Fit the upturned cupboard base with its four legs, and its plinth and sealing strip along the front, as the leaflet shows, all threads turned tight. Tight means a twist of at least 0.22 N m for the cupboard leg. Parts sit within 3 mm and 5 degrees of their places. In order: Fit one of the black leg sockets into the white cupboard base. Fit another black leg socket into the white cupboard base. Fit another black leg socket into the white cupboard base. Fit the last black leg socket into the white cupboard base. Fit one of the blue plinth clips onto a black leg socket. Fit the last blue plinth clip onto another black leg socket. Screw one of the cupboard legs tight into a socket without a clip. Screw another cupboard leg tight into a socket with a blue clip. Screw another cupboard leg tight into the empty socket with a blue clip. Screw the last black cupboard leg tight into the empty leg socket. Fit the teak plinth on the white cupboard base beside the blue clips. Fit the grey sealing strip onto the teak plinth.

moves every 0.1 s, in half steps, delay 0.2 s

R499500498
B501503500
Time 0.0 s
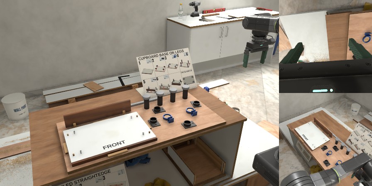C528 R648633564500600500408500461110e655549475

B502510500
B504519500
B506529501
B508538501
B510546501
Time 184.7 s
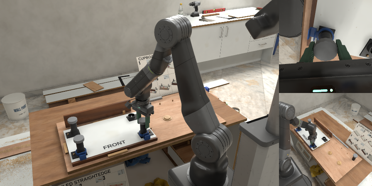C528 R496690512500600500438500578049e525557465

R501500497500540500500
R502500499500540500500
R502500499500544500500
R501500497500570500500
R501500497498598501500
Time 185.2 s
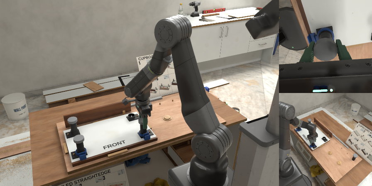C528 R496690512500600500474500597049e525557465

R501500497498600501500
R502500499498582501500
R502500499498548501500
hold
hold
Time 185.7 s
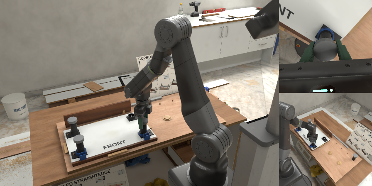C528 R496690511500600500548500588049e525557465

hold
R502500499500500500510
R502500499500500500508
hold
hold
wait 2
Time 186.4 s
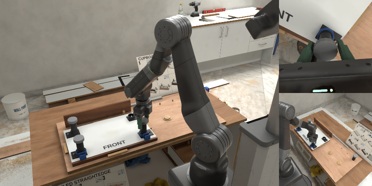C528 R496691512500600500551500586057e525557465

R501498497500482500500
R501498497500452500500
R502498499500424500500
R502498499500402500500
R502500499498390501500
R502500499498386501500
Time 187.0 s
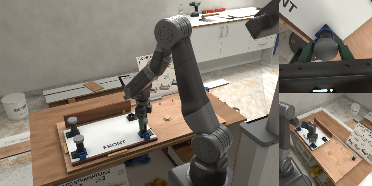C528 R496690511500600500520500598057e525557465

R500498500500386500500
R500498500501386502500
R502500499501386502500
R502500499500386500500
R502498499500396500500
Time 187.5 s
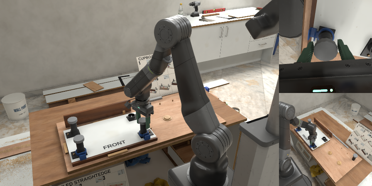C528 R496690511500600499425501566057e525557465

R502498499500410500500
R502498499500438500483
R501500497500470500500
hold
hold
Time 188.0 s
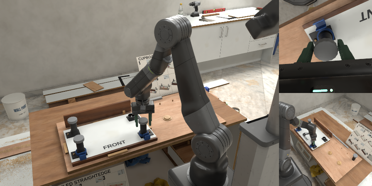C528 R496690512501600500401501486057e525557465

hold
hold
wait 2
R502498499500532500500
R502498499500566500500
R502498499500592500500
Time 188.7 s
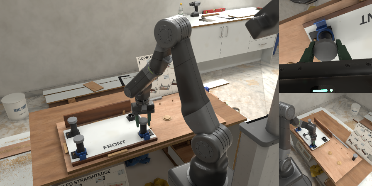C528 R496691511500600500402500483048e525557465

R502498499500606500500
R502498499500614500500
R502498499500612500500
R504498499500592500500
R504498499500568500500
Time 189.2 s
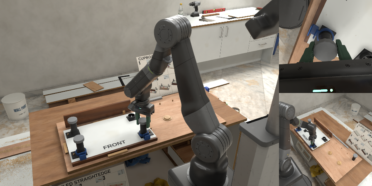C528 R496691511500600500422500562048e525557465

R504498499500548500500
R504498499500534500500
R504498499500528500500
R504498499500528500500
R504498499500528500500
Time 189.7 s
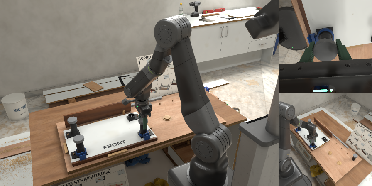C528 R496691511500600500471500596048e525557465

R504498499500528500500
R504498499500528500500
R504498499500528500500
R504498499500524500500
R504498499500518500500
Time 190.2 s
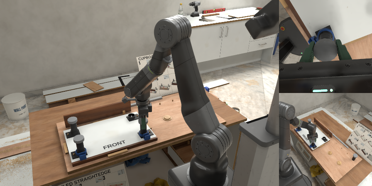C528 R496691512500600500495500600048e525557465

R502498499500494500500
hold
hold
hold
hold
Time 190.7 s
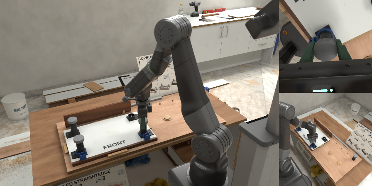C528 R496691512500600500502500600048e525557465

R502498499500496500518
hold
hold
hold
hold
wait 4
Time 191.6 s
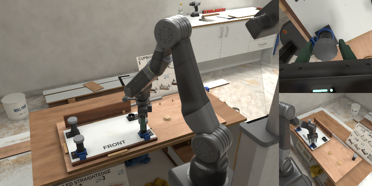C528 R496690512500600500501500600066e525557465

hold
R502482499
R502460499
R503434501
R508418510500498500500
R530420537500490500500
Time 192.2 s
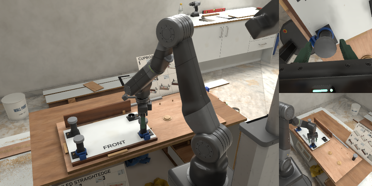C528 R496686512500600500500500600066e528556463

R551436568500482500500
R565464592500470500500
R572488603500458500500
R575500606500446500500
R575500606502438499500
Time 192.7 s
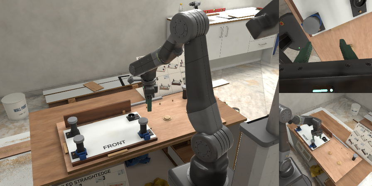C528 R506669525500600500487500599066e538552461

R574500604502434499500
R574500604502434499500
R575500606502432499500
R574500604502432499500
R573500602502432499500
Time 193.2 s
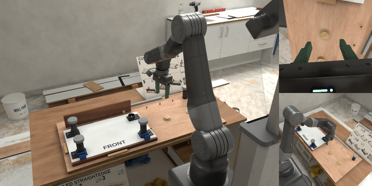C528 R525669554499600499436500577066e541558479

R573498602502432499500
R574498604502432499500
R574500604500432500500
R574500604500434500500
R572500603502434499500
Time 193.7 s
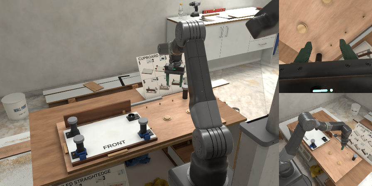C528 R543669580500600499405500530066e547570499

R566510594502438499500
R559526582502446499500
R540546557502456499500
R522556532502468499500
R507550512502480499500
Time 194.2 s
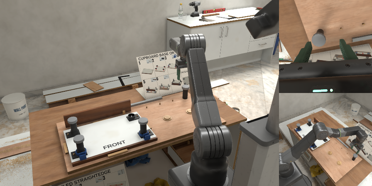C528 R564672609500600499406499466066e555590520

R503536501502490499500
R499516498
R499504496
hold
hold
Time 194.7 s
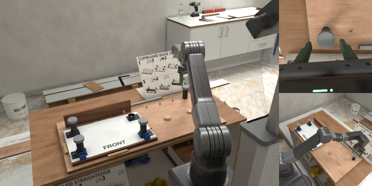C528 R567683614500600499413500451066e556598526

hold
hold
R497496497
hold
R497496497
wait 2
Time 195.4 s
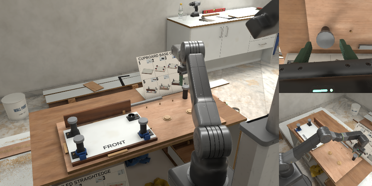C528 R567683614500600500413500451066e556598525

R499498496
R499506496
R499520496500502500500
R499536498500504500500
R501546497
R500544496
R499534496
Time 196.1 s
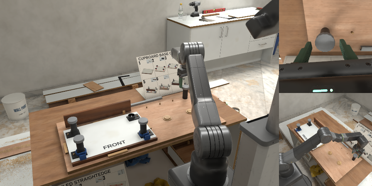C528 R567689614500600500412500452066e556599526

R499520498
R499508498
hold
R499498496500500500473
hold
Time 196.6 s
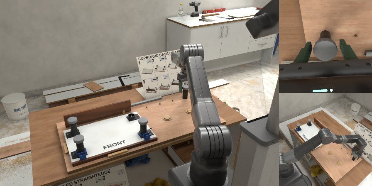C528 R567696614500600499412500452066e556603528

hold
hold
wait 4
R499480498
R497462497
R481450486502496499500
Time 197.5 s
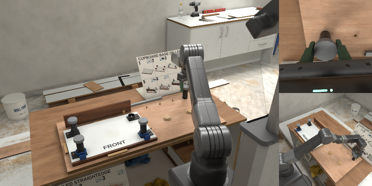C528 R567696613500600499412500452048e556603528

R465448473500492500500
R450454462500482500500
R442470457500470500500
R436480453500456500500
R436486453500444500500
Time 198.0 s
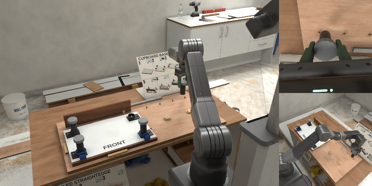C528 R560685609500600500416500446048e552593522

R435490451500432500500
R436492453500422500500
R436494453500418500500
R436496453500416500500
R435496451500416500500
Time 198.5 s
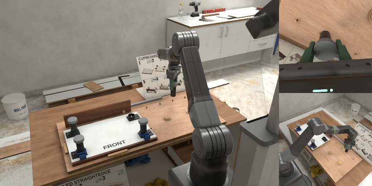C528 R543682597501600500457500410048e544583513

R435496451498416501500
R436498453500414500500
R436500453500414500500
R436498453500416500500
R436498453500416500500
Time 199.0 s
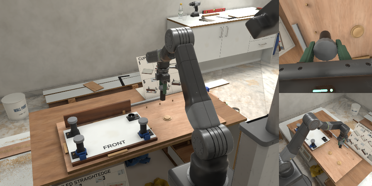C528 R525681584501600500535500406048e536576504

R436498453500414500500
R436498453499414503500
R437498452498416501500
R437498452500416500500
R436498453500420500500
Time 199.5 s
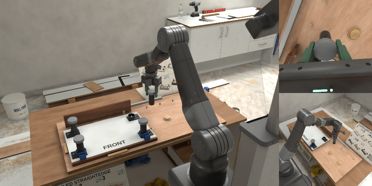C528 R508681572500600500592500460048e529572496

R436498453501426502500
R436500453501436502500
R438500454500446500500
R442502457498460501500
R448504461498474501500
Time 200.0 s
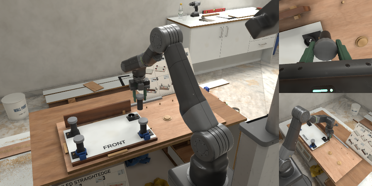C528 R492682560500600501597500525048e521570488

R465508471500486500500
R483512483500494500500
R495508493
R499502498
hold
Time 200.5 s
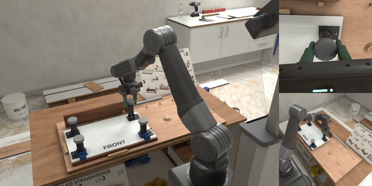C528 R478684550500600500586500551048e515571485

hold
hold
hold
R504498499
R506500500
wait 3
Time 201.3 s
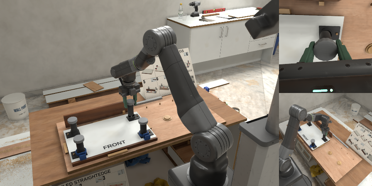C528 R479684550500600500586500551048e515571485

R502500499
R504504500
R506506500
R504508499
R502508499
R502510499
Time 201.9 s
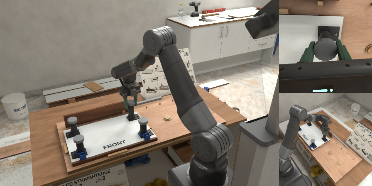C528 R479686551500600500586500551048e515571485

R502510499
R502510499
R502508499
hold
R502500499501500502500
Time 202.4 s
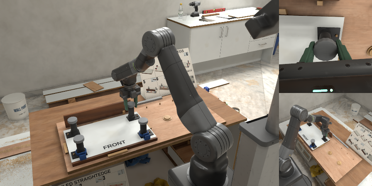C528 R479689551500600500586500551049e514573487

hold
hold
R502500499500532500500
R502500499500568500500
R502500499500594500500
R502500499500610500500
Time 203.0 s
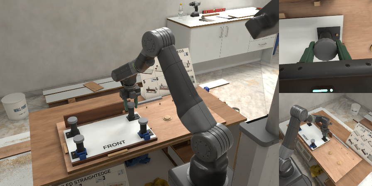C528 R479689551500600500593500536048e514573487

R502500499500618500500
R502500499500618500500
R502500499500618500500
R502500499500618500500
R502500499500618500500
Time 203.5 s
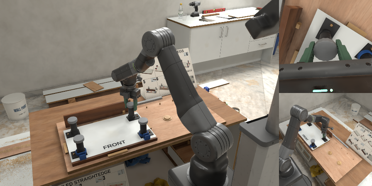C528 R479689551500600500579500438048e514573487

R502500499500620500500
R502500499500620500500
R502500499500618500500
R502500499500618500500
R502500499500618500500
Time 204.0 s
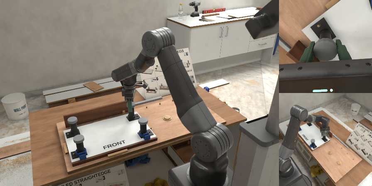C528 R479689551500600500480500402048e514573487

R502500499500618500500
R502500499500618500500
R502500499500620500500
R502500499500620500500
R502500499500618500500
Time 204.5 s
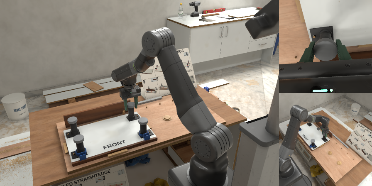C528 R479689550500600500403500474048e514573487

R502500499500618500500
R502500499500618500500
R502500499500618500500
R502500499500618500500
R502500499500620500500
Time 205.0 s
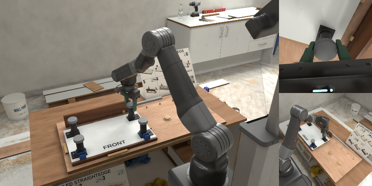C528 R479689551500600500433500575048e514573487

R502500499500620500500
R502500499500616500500
R502500499500602500500
R502500499500582500500
R502500499500548500500
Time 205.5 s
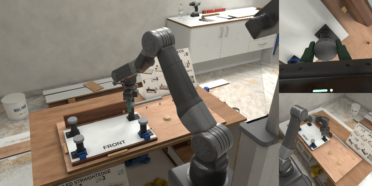C528 R479689551500600500535500594048e514573487

hold
hold
hold
R502500499501500502510
R502500499501500502509
hold
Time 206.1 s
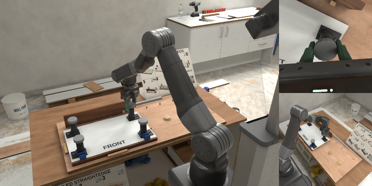C528 R479689551500600500561500579048e514573487

hold
hold
hold
R502498499500482500500
R502498499500450500500
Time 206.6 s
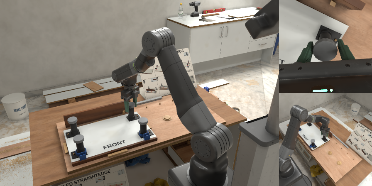C528 R479690551500600500561500579057e514573487

R502498499500420500500
R501498497500398500500
R501498497500386500500
R502498499500382500500
R502498499500382500500
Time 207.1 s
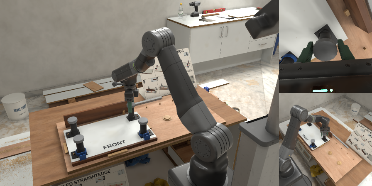C528 R479690551500600500500500600057e514573487

R502500499500382500500
R501500497500382500500
R502498499500382500500
R502498499500380500500
R502498499500380500500
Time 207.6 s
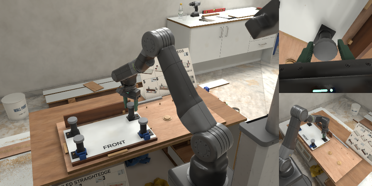C528 R479690551500600500411500545057e514573487

R501498497500382500500
R501498497500382500500
R502498499500382500500
R502498499500382500500
R502498499500382500500
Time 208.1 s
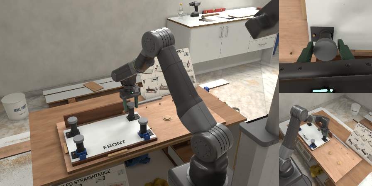C528 R479690551500600500420500440057e514573487

R502498499500382500500
R502498499500382500500
R502500499500382500500
R502500499500380500500
R502498499500380500500
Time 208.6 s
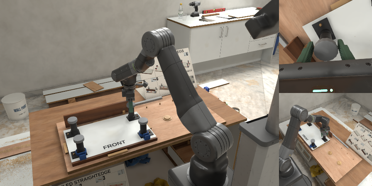C528 R479689551501600500517500401057e514573487

R501498497501382502500
R501498497501382502500
R502498499500382500500
R502498499500382500500
R502500499500390500500
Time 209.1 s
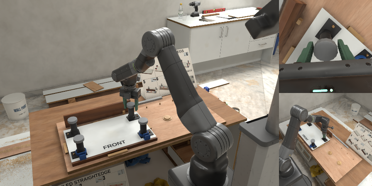C528 R479690551500600500596500471057e514573487

R502498499500406500500
R502498499500434500485
R501498497501470502500
hold
hold
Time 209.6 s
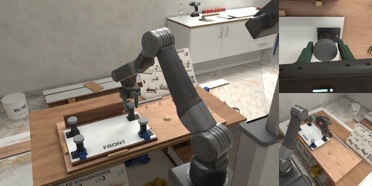C528 R479690551500600500586500551057e514573487

hold
R502498499500500500500
R502498499500500500493
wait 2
R502498499500534500504
R502500499500568500500
R502498499500594500500
R502498499500610500500
